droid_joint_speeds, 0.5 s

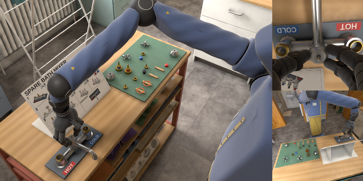R joints 108 -4 -111 80 -71 21 96, 771 224 114, 0 0 -100, 20 98 0, 26, tips 0 -25 176, 15 23 178, -15 23 178. Torso joints 688. Base. Camera 175 694 1192, 33 -58 -74, -88 -48 -1

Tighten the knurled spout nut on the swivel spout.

[0.00, 0.00, 0.00, -0.01, -0.01, 0.01, -0.01, 0.76, 0.000, -0.054, 0.017, 0.000, 0.044, 0.013, 0.000, 0.045, 0.011, 0.000, 0.000, 0.000, 0.000]
